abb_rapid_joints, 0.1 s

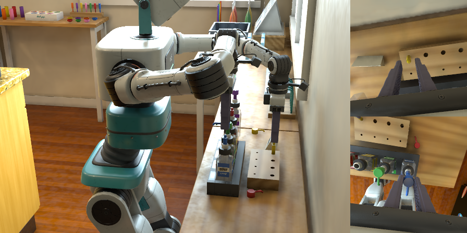R joints 110 38 -89 124 -69 92 -89, 329 -122 233, 0 0 -100, -8 -100 0, 25. L joints 88 20 -91 84 88 -89 -121, 497 69 107, 0 0 -100, -8 -100 0, 32. Torso joints 360. Base. Camera 350 -1473 815, -12 92 -38, 99 12 -2
T_ROB_R: MoveAbsJ [110.2,38.4,-89.1,124.0,-69.4,92.5,-89.2], vmax, fine, tool0;
T_ROB_R: g_MoveTo 24.9;
T_ROB_L: MoveAbsJ [88.1,20.2,-90.6,84.2,88.4,-88.6,-120.5], vmax, fine, tool0;
T_ROB_L: g_MoveTo 31.9;
Set_torso [359.9];
Set_base [0.0,0.0,0.0];

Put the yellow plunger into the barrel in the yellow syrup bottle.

T_ROB_R: MoveAbsJ [109.0,38.3,-89.9,124.5,-71.0,91.5,-88.6], vmax, fine, tool0;
T_ROB_R: g_MoveTo 15.9;
T_ROB_L: MoveAbsJ [87.3,20.1,-91.0,84.2,87.6,-87.8,-120.4], vmax, fine, tool0;
Set_base [0.0,-0.1,0.0];
